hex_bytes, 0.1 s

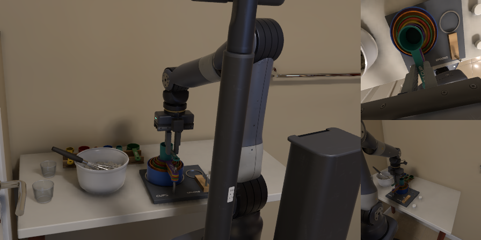R 10 509 1109, 0 100 -1, 95 0 31, 15. Base. Camera 1491, 2 35 94, 100 -7 0

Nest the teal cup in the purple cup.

8007F581F800800800EBC800800800
